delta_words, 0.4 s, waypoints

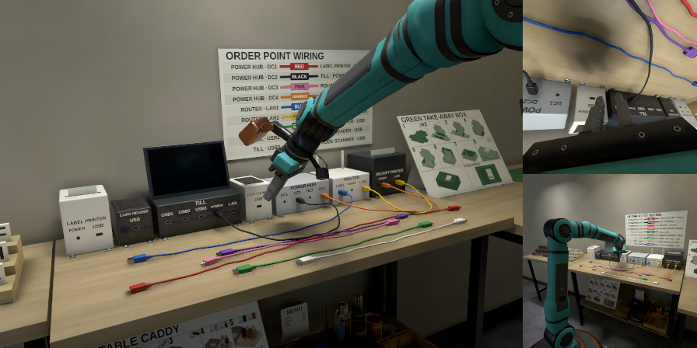R 14 239 966, -50 82 27, -47 1 -88, 21. Camera 330, -1 19 98, 100 5 0

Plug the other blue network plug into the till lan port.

R left 155 down 1 near 95 ccw 27
